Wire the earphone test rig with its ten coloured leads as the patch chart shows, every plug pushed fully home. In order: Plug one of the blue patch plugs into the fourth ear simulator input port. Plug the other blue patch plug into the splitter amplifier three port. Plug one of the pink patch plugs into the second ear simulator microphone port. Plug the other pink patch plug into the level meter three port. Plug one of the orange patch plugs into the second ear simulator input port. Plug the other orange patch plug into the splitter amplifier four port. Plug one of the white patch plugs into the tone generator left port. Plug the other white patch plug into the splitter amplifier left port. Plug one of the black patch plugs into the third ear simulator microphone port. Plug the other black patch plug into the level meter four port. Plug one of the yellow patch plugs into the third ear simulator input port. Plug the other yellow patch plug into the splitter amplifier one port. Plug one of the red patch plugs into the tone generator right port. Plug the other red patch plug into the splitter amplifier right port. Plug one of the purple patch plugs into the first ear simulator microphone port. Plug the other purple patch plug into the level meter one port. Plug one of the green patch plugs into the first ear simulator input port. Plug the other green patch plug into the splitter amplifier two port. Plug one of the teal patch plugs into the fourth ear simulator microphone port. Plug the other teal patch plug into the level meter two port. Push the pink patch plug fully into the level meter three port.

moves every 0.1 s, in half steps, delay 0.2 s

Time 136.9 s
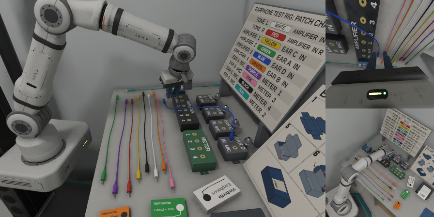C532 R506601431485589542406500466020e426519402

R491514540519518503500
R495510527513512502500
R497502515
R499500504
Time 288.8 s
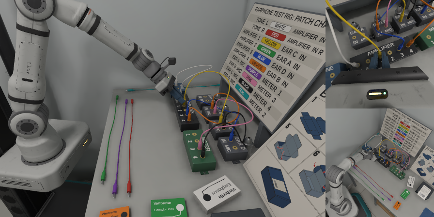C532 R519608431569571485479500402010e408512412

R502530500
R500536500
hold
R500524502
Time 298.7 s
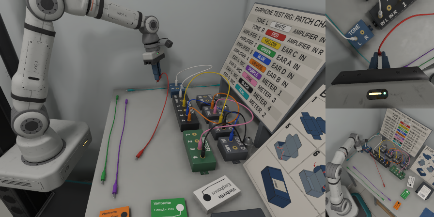C532 R494597468520597491459500409010e408514422

R535488512493474473500
R533490512493474473500
R533494512495474472500
R530500511497474472500
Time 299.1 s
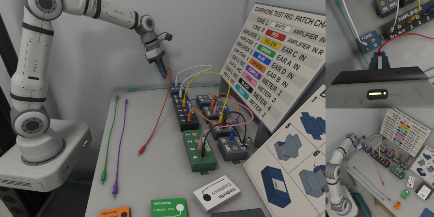C532 R501595470541591491477500403010e406513422

R529508505497476472500
R531520502498480478500
R535534500499486486500
R533538500
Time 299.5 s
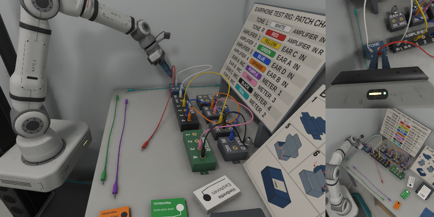C532 R507595472558582496494500400010e404512421

R527530501499498496500
R516518499500500498500
hold
hold
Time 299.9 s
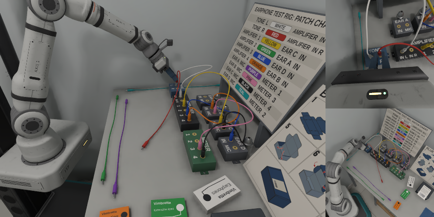C532 R514602472563578500500500400010e409514423

hold
hold
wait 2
R498506500
R496514501
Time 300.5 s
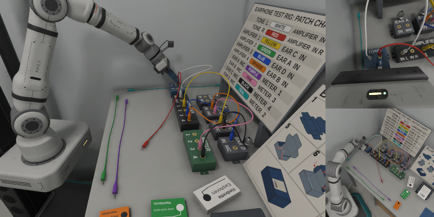C532 R515603472563577500500500400010e410515424

R498514500
R500512500
R500512500
R500514500
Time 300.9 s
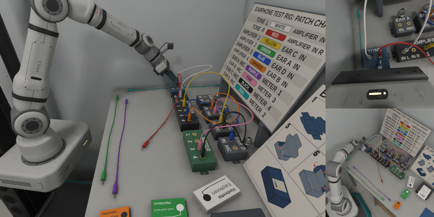C532 R514606472563577500500500400010e411515424

R498510500
hold
hold
hold
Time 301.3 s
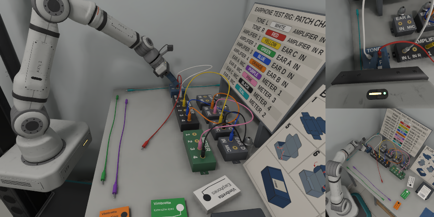C532 R514607472564577500500500400010e411515425

R500512500
R500518500
R500522502
R500524502
R500530502
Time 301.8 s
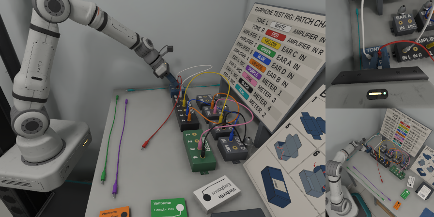C532 R514608472564577500500500400010e411516425

R500530502
R500526502
hold
hold
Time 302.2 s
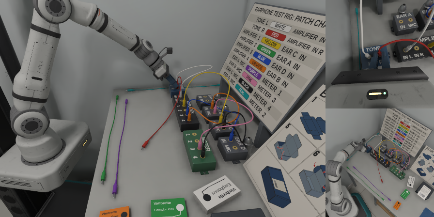C532 R514610472565576500500500400010e412516426

R500514502
R500506502
R500504502
R500504502501498504510
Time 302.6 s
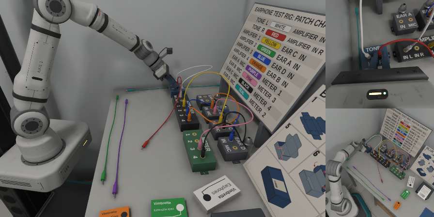C532 R514610472564577500500500400010e412516426

hold
hold
hold
hold
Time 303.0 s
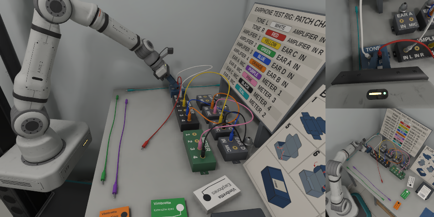C532 R514611472563578500501500400020e412516426

hold
R484482499500498502500
R469464498499496506500
R466464490499488514500
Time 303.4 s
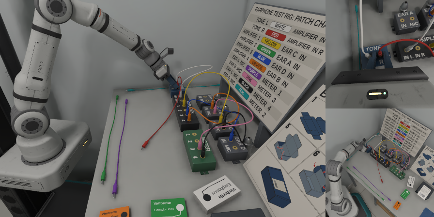C532 R513610472562578501501500400020e411516425

R470478483498480523500
R472488473497476529500
R472492469497476529500
R473496466495476529500
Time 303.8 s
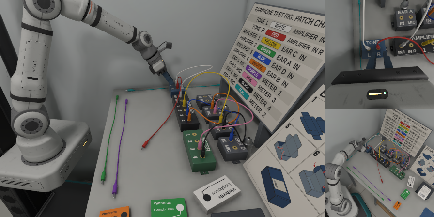C532 R506604469550586506514499401020e406512419

R471498465493474530500
R471498463491474528500
R473496462491474528500
R473496462489476527500
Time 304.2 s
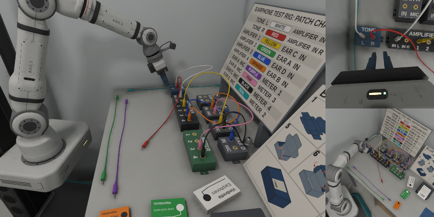C532 R501603462532594510530500404020e406512416

R472498460487476527500
R474496460487476527500
R477498462487476527500
R478498461484476525500
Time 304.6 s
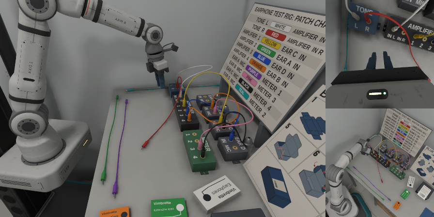C532 R495602453511599505547500412020e408512414

R478496459482476524500
R480496459482476522500
R484496458482476522500
R486496458480476522500
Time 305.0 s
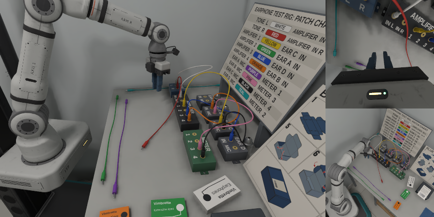C532 R490602445493600494562500422020e412514414

R488496457477476521500
R488496457477476521500
R490496457477476519500
R494496456477476517500
